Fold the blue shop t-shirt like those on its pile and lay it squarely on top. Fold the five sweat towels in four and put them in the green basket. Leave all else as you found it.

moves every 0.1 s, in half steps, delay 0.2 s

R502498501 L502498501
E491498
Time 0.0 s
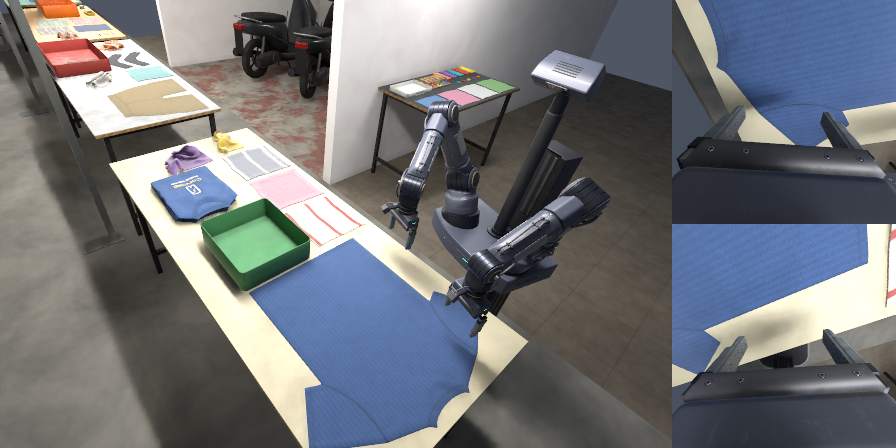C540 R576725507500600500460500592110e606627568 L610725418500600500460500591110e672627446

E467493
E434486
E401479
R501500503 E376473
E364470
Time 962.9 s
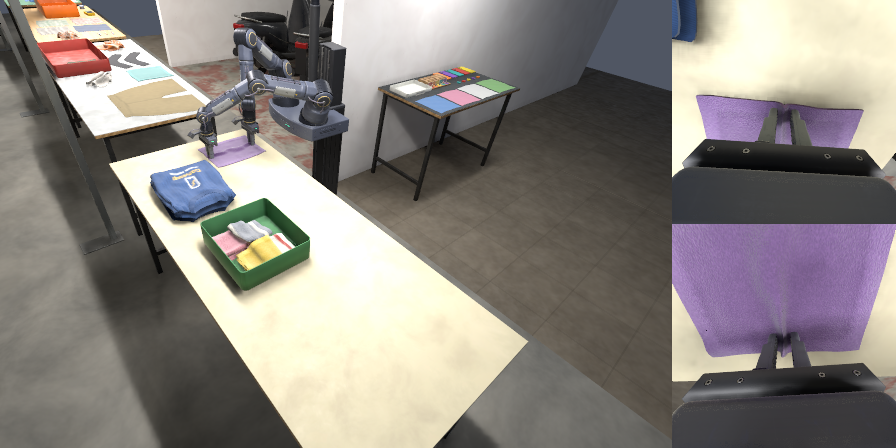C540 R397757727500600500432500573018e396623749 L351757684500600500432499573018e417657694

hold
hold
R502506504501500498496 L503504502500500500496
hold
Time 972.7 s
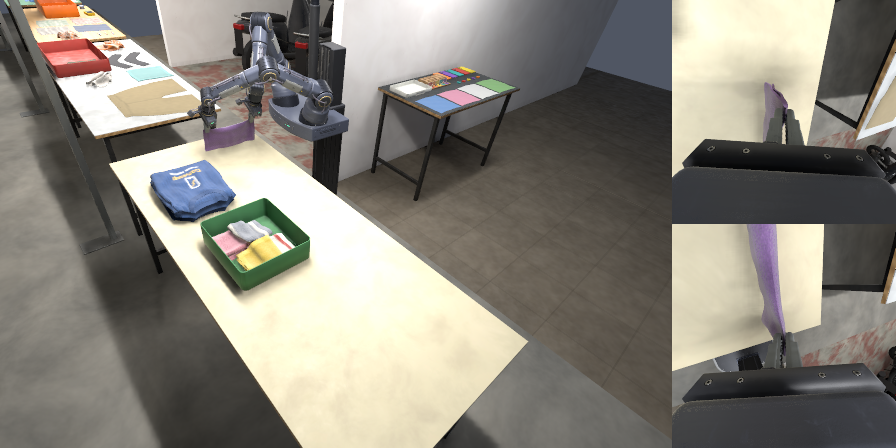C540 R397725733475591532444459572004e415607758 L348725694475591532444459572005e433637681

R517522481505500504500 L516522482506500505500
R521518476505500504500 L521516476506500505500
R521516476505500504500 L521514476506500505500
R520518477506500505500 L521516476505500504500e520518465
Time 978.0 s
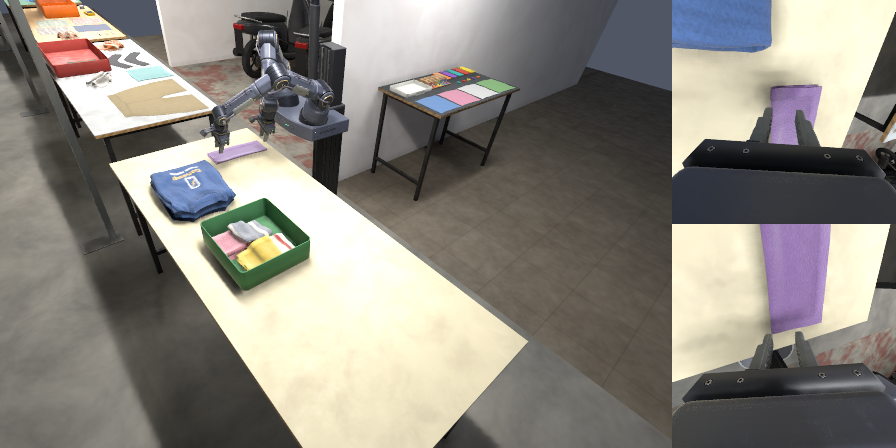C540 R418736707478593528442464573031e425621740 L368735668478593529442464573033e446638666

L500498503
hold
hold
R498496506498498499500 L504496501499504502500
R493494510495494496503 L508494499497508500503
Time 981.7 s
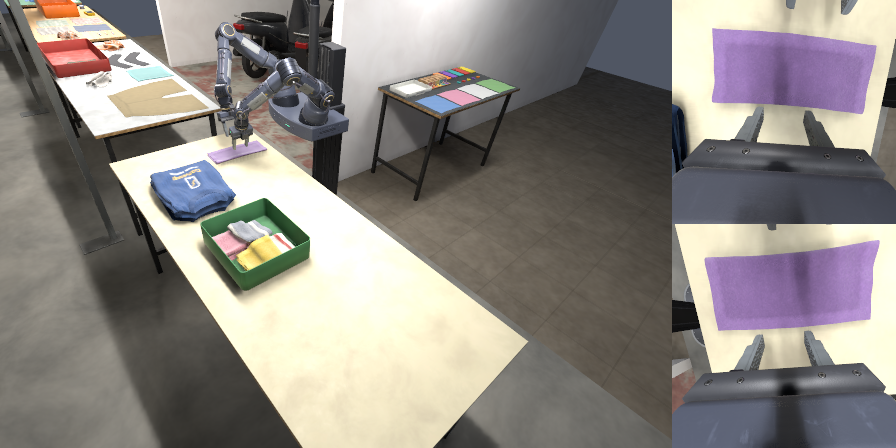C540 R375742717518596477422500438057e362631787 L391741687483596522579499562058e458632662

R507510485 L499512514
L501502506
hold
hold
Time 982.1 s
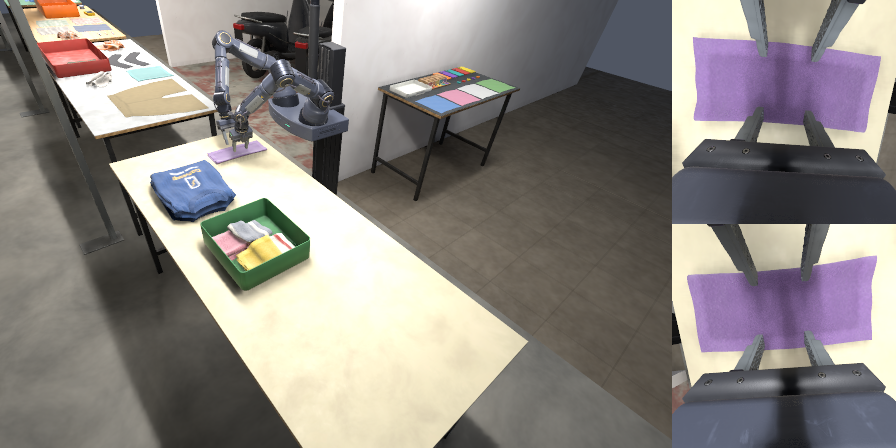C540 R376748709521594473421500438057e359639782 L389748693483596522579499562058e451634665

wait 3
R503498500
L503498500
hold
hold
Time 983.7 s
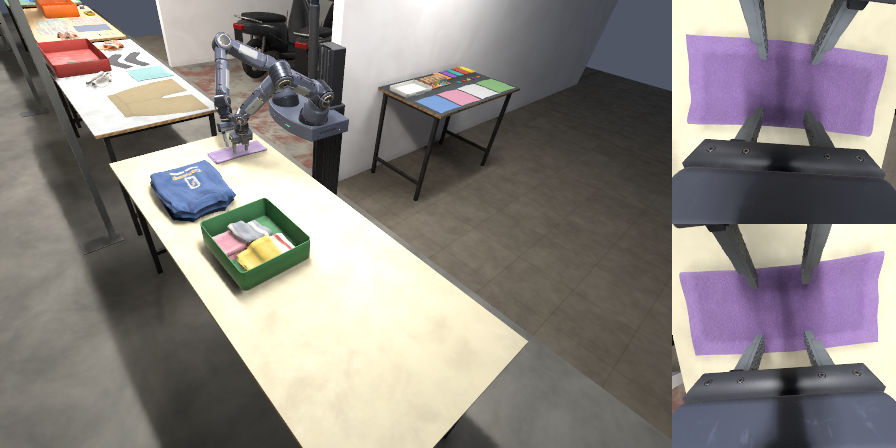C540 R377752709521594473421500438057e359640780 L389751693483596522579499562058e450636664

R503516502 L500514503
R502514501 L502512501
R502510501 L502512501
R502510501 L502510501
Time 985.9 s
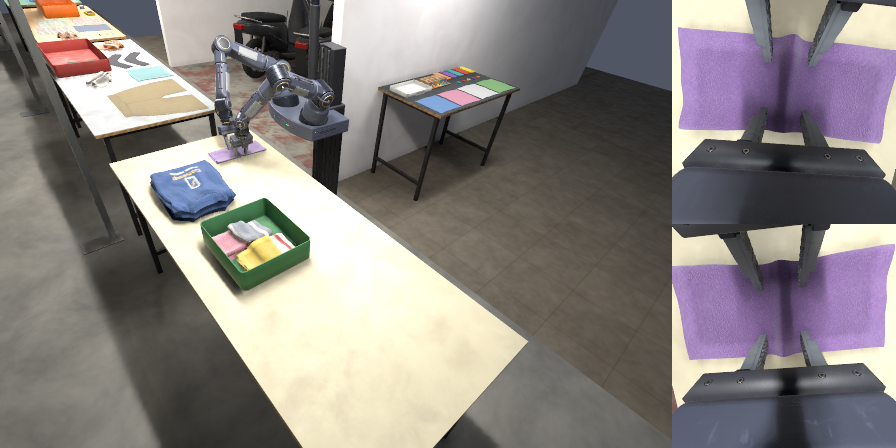C540 R377756709521594473422499438046e358644778 L389756694483596521579500562047e446640665

R500508503500500500497 L503506502501500498496
hold
L504504501500500500500
hold
R502508504500500500495 L502506501500500500496
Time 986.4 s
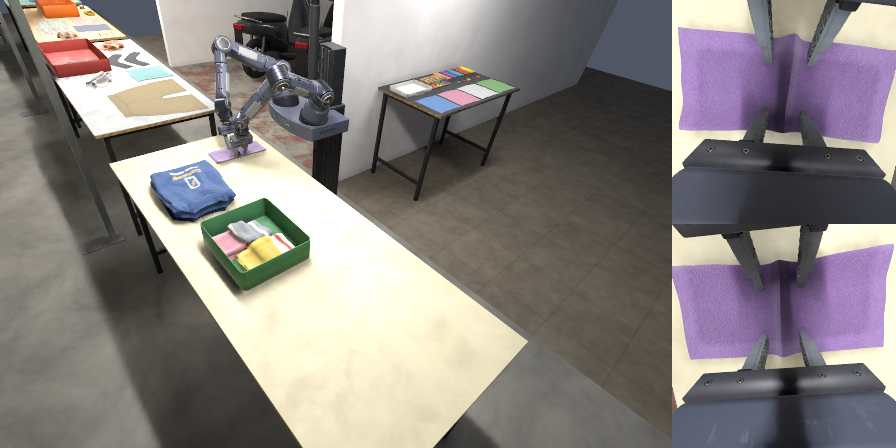C540 R377756709521594473422499438044e358644778 L389756694483596522579500562044e446640665

hold
hold
hold
R500508503503500500496 L503504502500500500496
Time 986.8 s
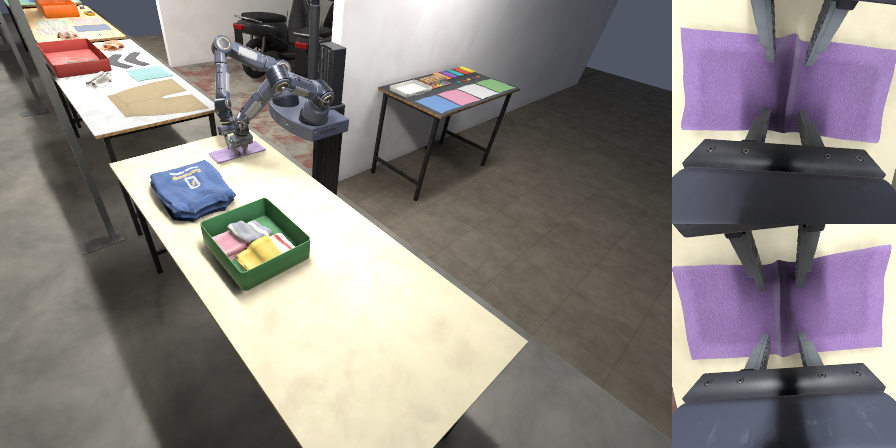C540 R377756709521594472422499438039e358644779 L389756694483596522579500562040e447640665

hold
hold
hold
R502508504500500500496 L503506500501500498496
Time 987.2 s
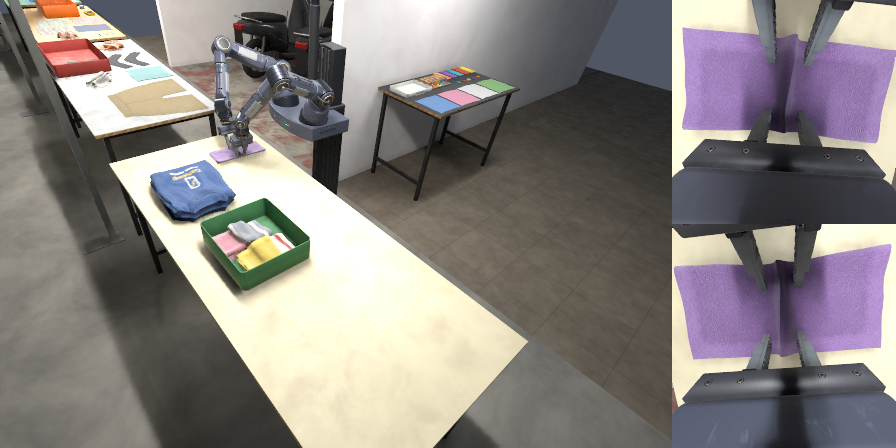C540 R377756709522594473422500438036e358644778 L389756694482596522579500562036e447640665

hold
hold
hold
R500508503502500501496 L503506502498500499496
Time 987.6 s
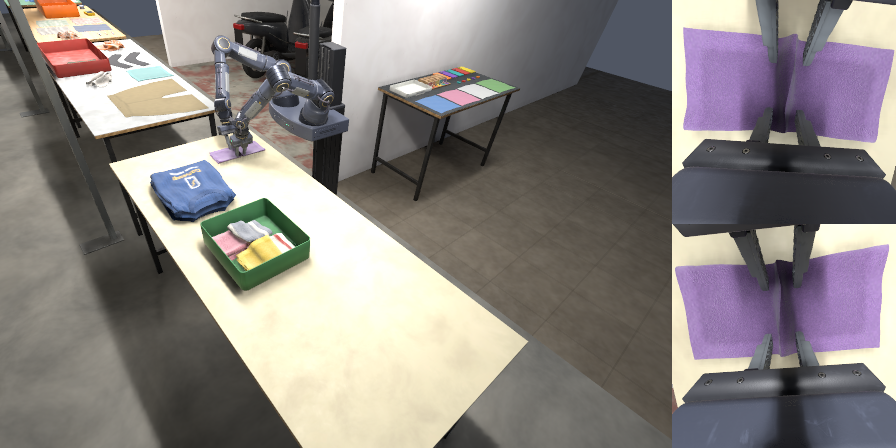C540 R377756709522594473422500438032e358644779 L389756694483596522579500562033e447640664

hold
L504504501500500500500
hold
R503508502500500500495 L502506501500500500496
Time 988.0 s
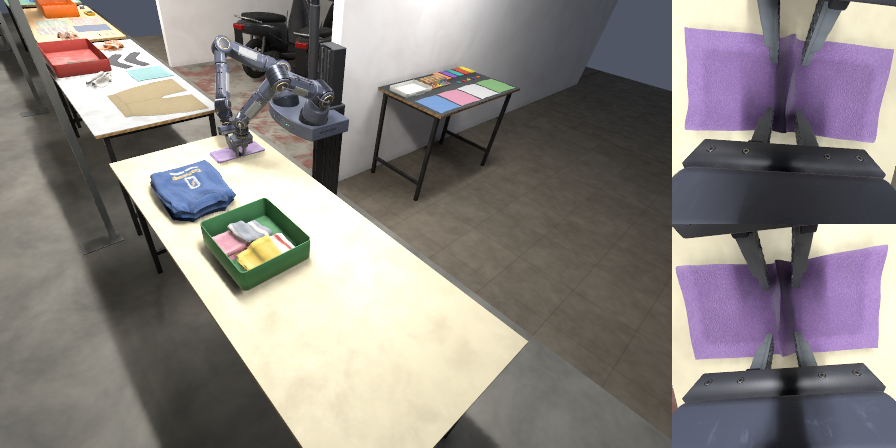C540 R377756709521594473422500438029e358644778 L389756694483596521579500562029e446640665

hold
hold
hold
R502508504500500500496 L504504501500500500495
hold
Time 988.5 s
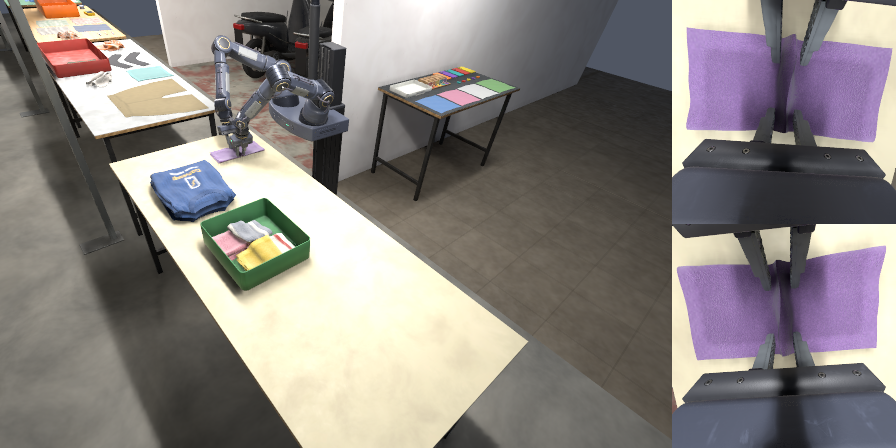C540 R377756709521594473422499438025e358644778 L389756694483596521579500562026e446640665

hold
hold
R500508503503500500494 L503506500501500498495
hold
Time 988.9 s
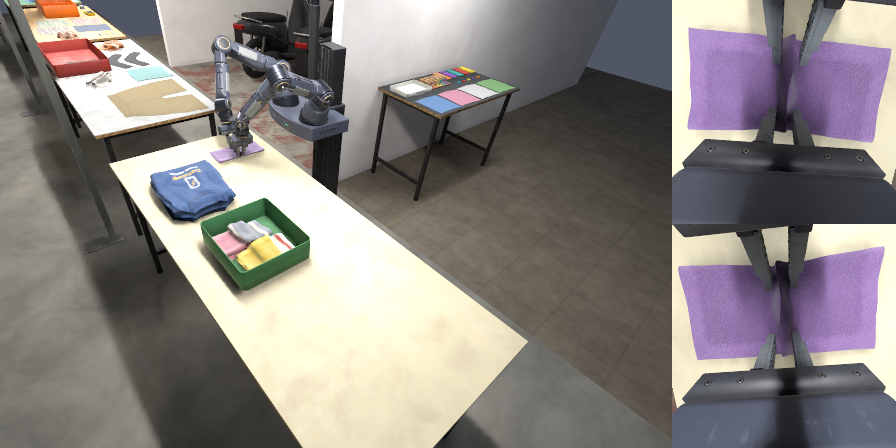C540 R377756709521594472422499438022e358644779 L389756694482596522579501562022e447640665

hold
hold
R502508501500500500494 L504506501500500500494
hold
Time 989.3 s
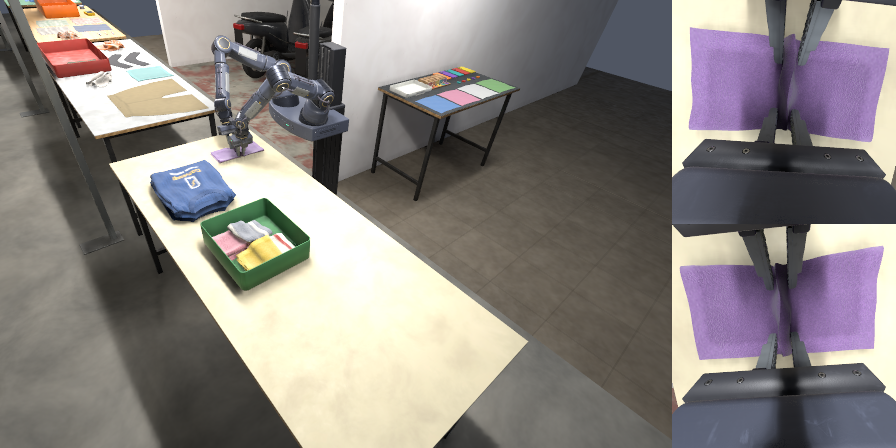C540 R377756709521594473422500438019e358644778 L389756694483596522579500562019e447640664

hold
hold
R500508503500500500494 L504506501498500499495
hold
hold
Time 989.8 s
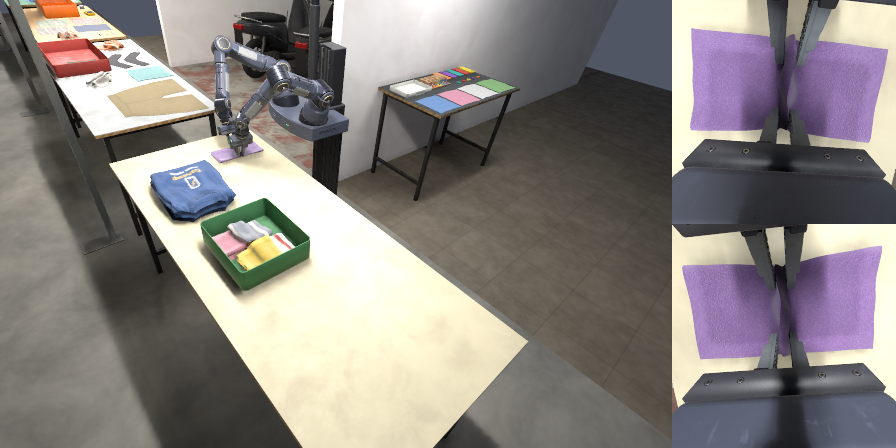C540 R377756709522594473422500438016e358644778 L389756694482596522579500562015e447640664

hold
R502508501502500501493 L503506500500500500495
hold
hold
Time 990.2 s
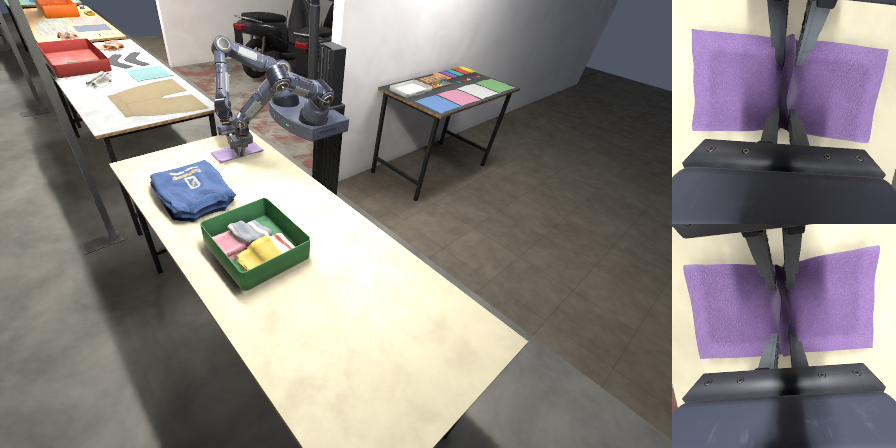C540 R377756709522594473422500438014e358644779 L389756694483596522579500562013e446640665

hold
hold
L504506501501500498490
hold
L503506500498500499497
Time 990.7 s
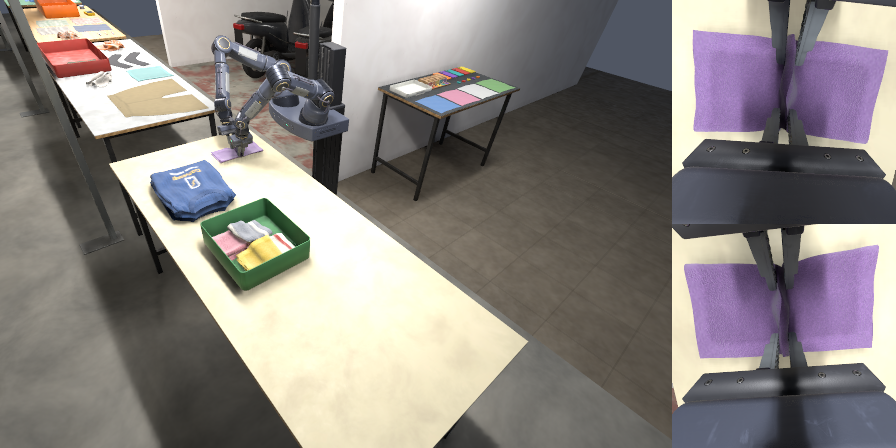C540 R377756709521594473422500438013e358644778 L388756694482596522579501562012e447640665

L503506500498500499495
L504504501500500500495
hold
hold
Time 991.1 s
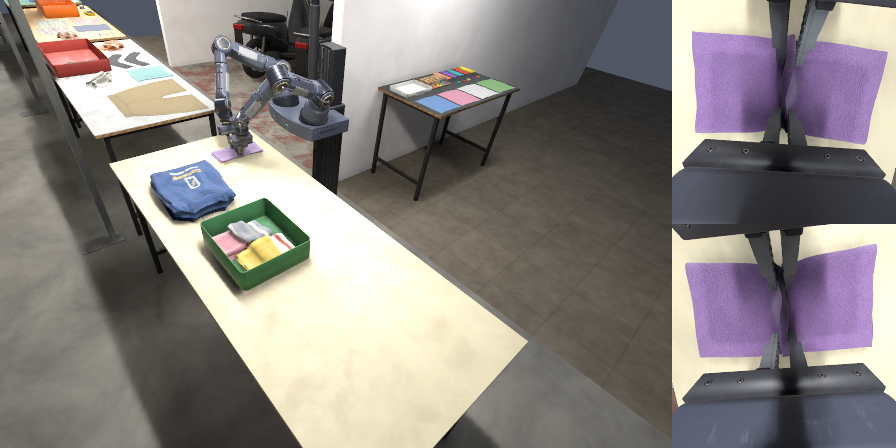C540 R377756709521594473422500438012e358644778 L388756694483596522579500562010e446640665

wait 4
R502502504 L503500500
R502494504 L503492500e506500495
R502480501 L504476501
R502464501 L504462501
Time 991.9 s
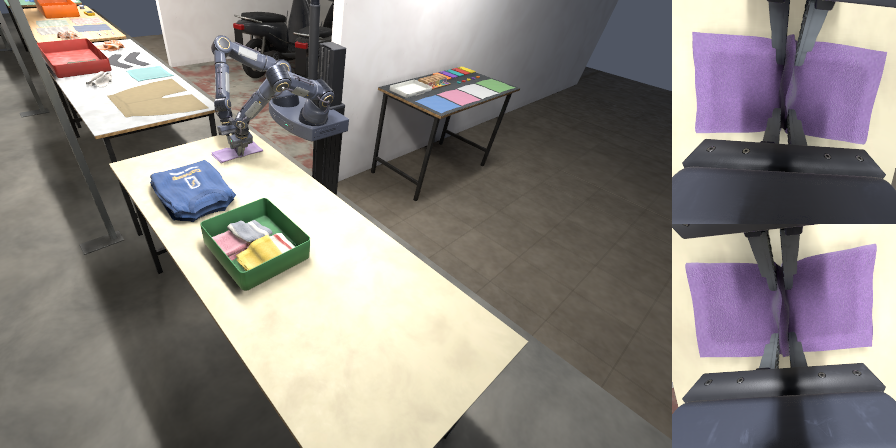C540 R377756709521594473422500438012e358644778 L388756694483596522579500562009e447640664

R503452502 L503452500
R503446502 L503446500
R502444501 L502444501
R500442500 L502444501
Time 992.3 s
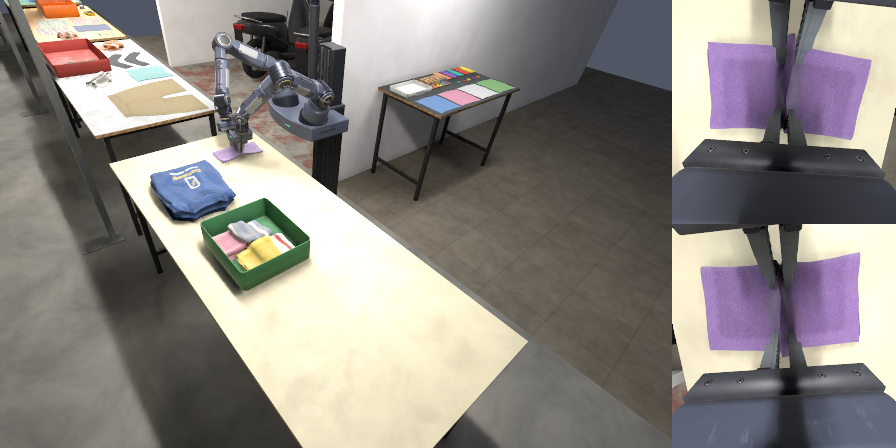C540 R377751709521594473422500438011e359639781 L389750694483596522579500562009e450636664

R500444503 L502444501
R502444501 L503444500
R502444501 L503442500
R502444501 L503444500
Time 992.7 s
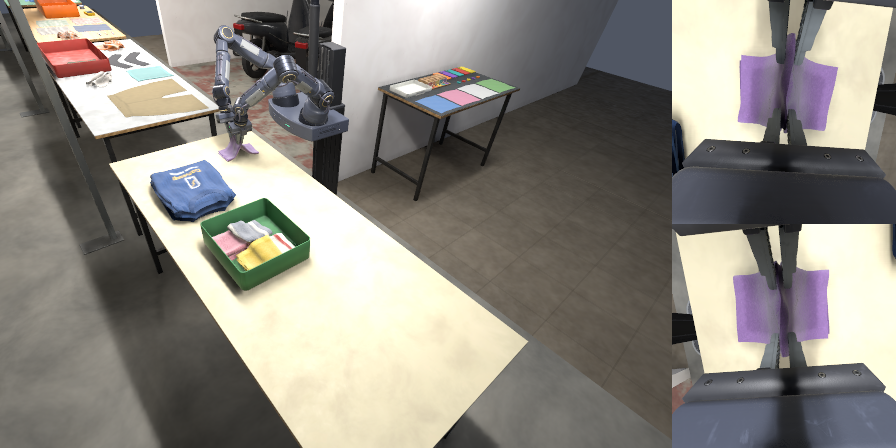C540 R377737709521594473422500438011e362632785 L389737694483596522579500562009e456629666

R500446503 L502446501
R500444503 L502444501
R499444502 L502442501
R500444500 L503442500
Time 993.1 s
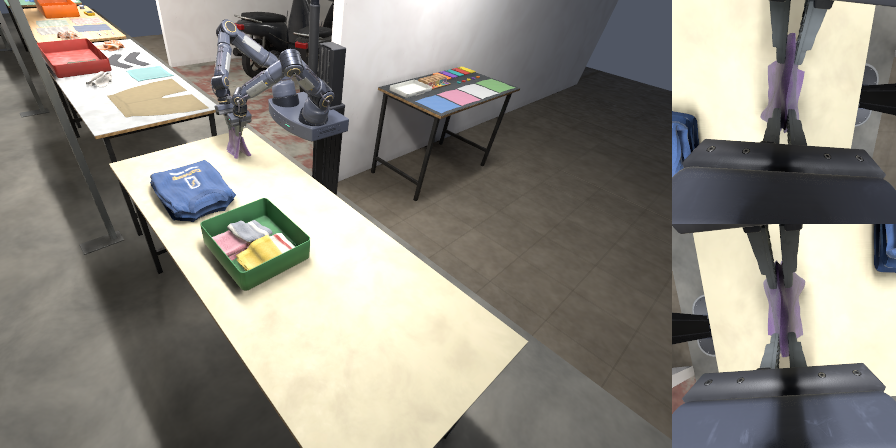C540 R377727709521594473422500438011e365626790 L389727694483596522579500562009e461623668

R502444501 L502444501
R502442501 L502444501
R502442501 L502444501
R502444501 L503444500
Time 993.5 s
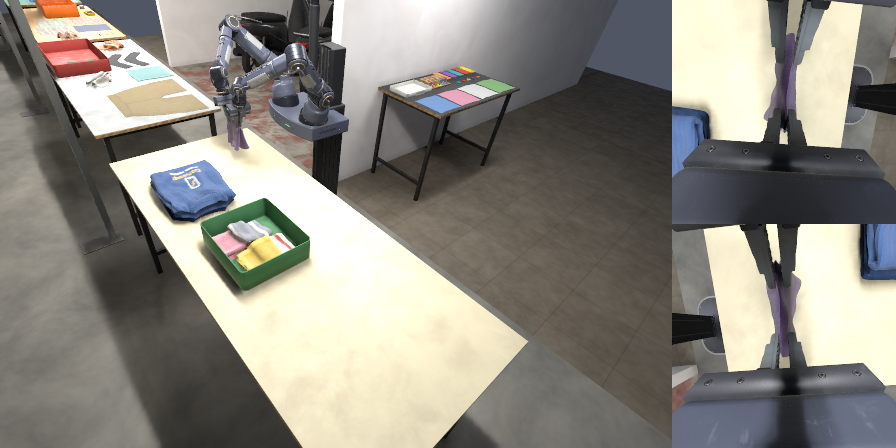C540 R377714709521594473422500438011e368621794 L389713694483596522579500562009e466618670

R502444501 L503444500
R502444501 L502444501
R502450501 L502448501
R500456503 L502456501
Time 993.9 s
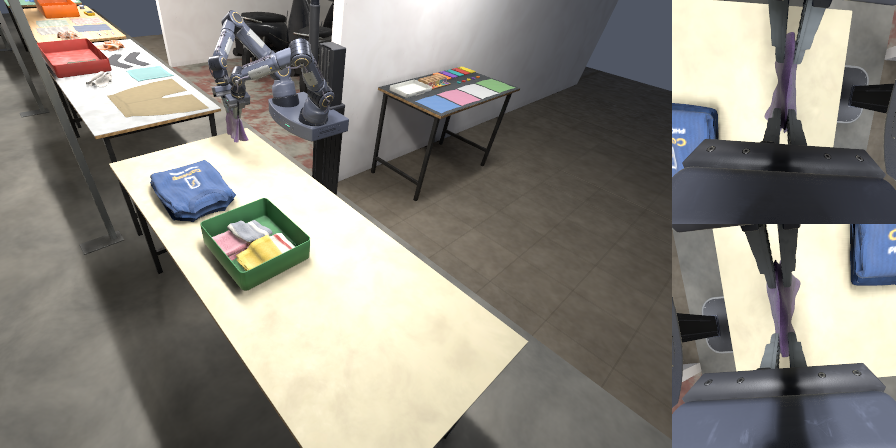C540 R377702709521594473422500438011e372617797 L389702694483596522579500562009e471614673

R502468501 L502470501
R502480501 L502480501
L503490500
R500496500
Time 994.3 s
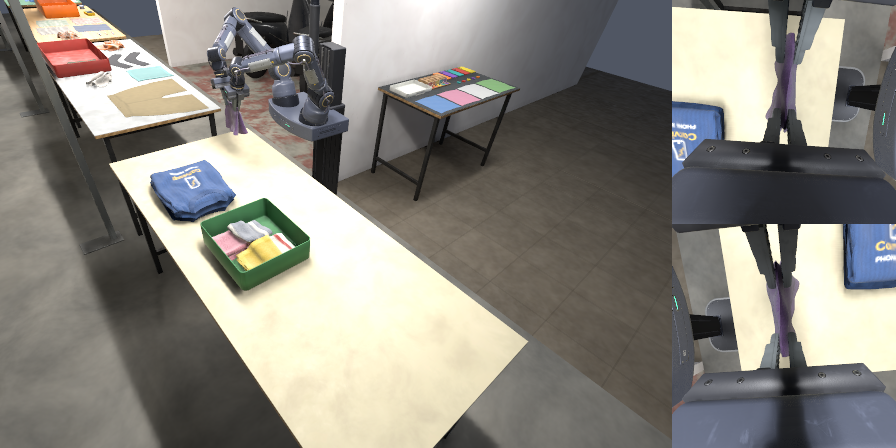C540 R377693709521594473422500438011e375614799 L389692694483596522579500562009e473611675

hold
hold
hold
hold
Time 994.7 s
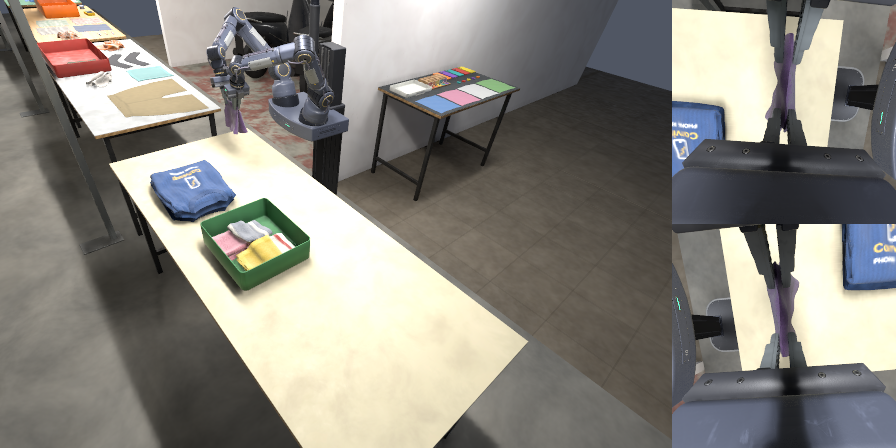C540 R377692709521594473422500438011e375614799 L389691694483596522579500562009e474611675

hold
hold
hold
hold
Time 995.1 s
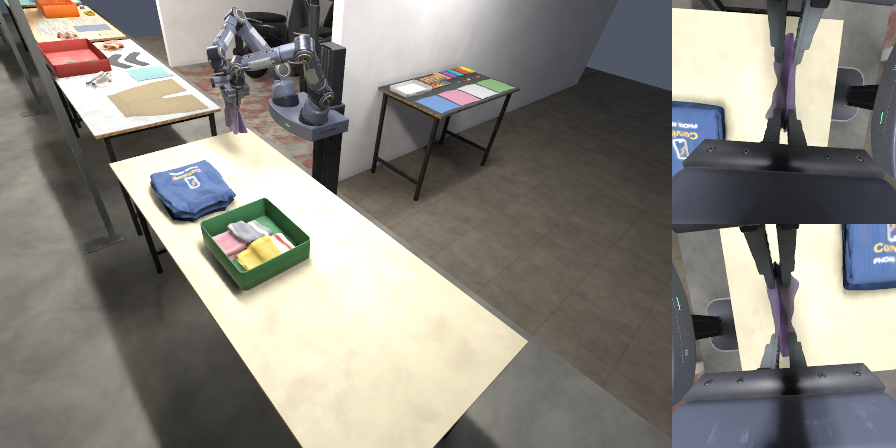C540 R377692709521594473422500438011e375614799 L389691694483596522579500562009e474611675

L502498501
hold
hold
hold
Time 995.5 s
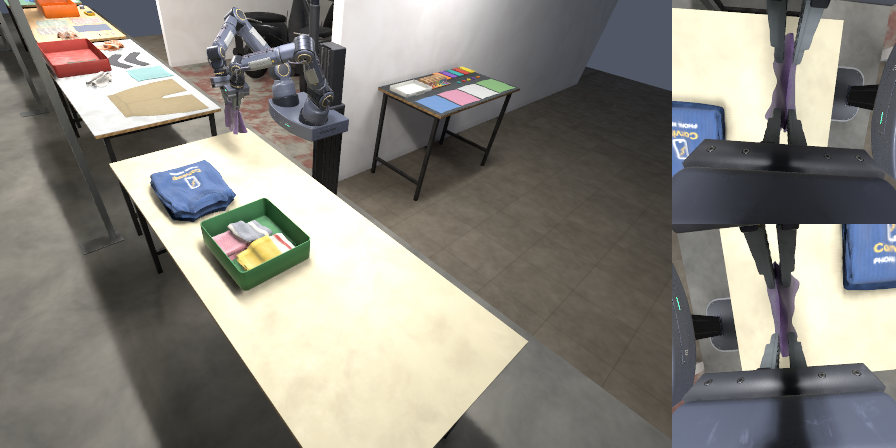C540 R377692709521594473422500438011e375614799 L389691694483596522579500562009e474611675

hold
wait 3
B500503500
B501508500
B502514500
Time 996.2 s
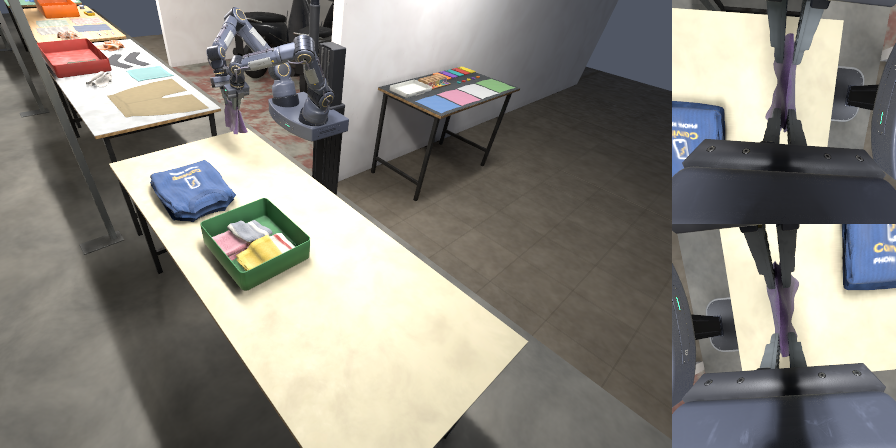C540 R377692709521594473422500438011e375614799 L389691694483596522579500562009e474611675

B503520500
B504526500
B504531500
B505537500
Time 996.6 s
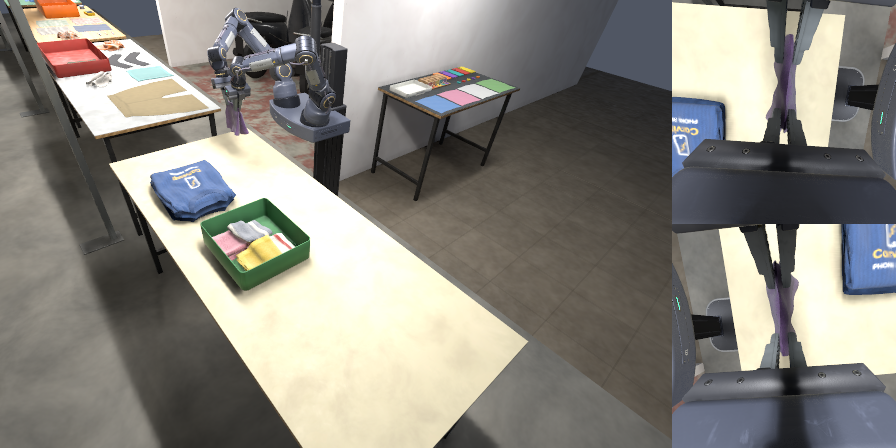C540 R378692706521594473422500438011e378614794 L391691690483596522579500562009e476611670

R504498501 B506542500
B507547500
B507552501
B507556501
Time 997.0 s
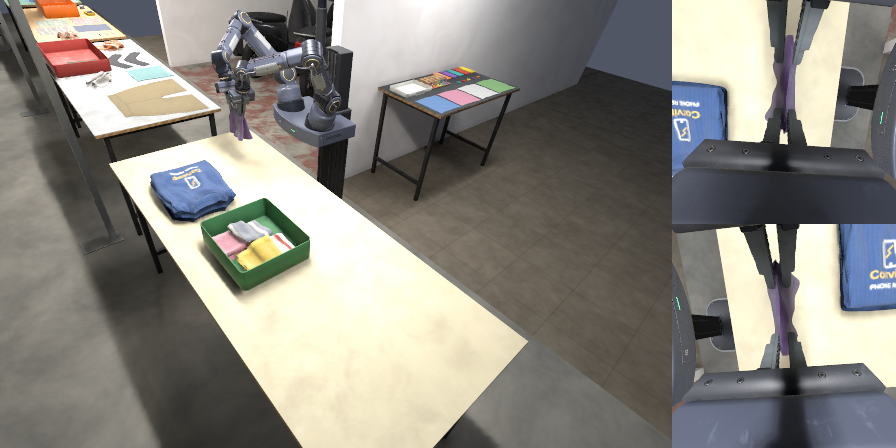C540 R387692691521594473422500438011e385614781 L399691676483596522579500562009e484611657

B508561500
B509563500
B510567500
B510568500
